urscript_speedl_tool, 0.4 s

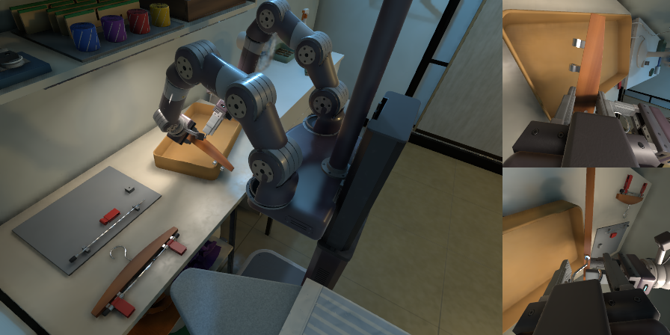R -108 680 943, -51 71 -49, -9 -61 -79, 62. L -175 699 931, 20 74 65, 51 -64 57, 40. Base. Camera 1678, 5 67 74, 100 -8 0

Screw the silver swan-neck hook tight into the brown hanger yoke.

speedl(in_tool([-0.001, 0.000, 0.006, 0.00, -0.01, -2.24]), a=5) # right
rq_move(88) # right
speedl(in_tool([0.000, 0.000, 0.000, 0.00, 0.00, 0.00]), a=5) # left
rq_move(171) # left
set_base([0.000, 0.000, 0.000])
